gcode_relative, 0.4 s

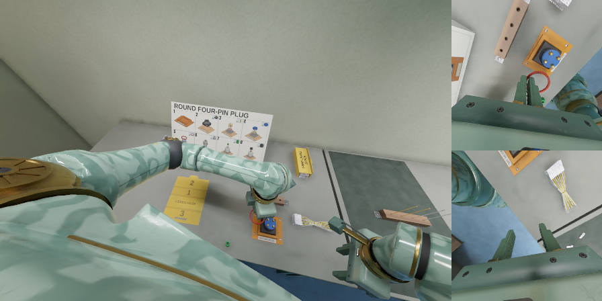R 281 -217 130, 0 0 -100, 100 -9 0, 50. L 323 27 92, -1 1 -100, -83 -56 0, 4. Base. Head 28 50. Camera 117 36 621, 56 30 -77, 47 -88 0

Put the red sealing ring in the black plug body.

T2 G91 G1 X8.4 Y-42.3 Z-10.2 A0.0 B0.0 C0.2 S0.0
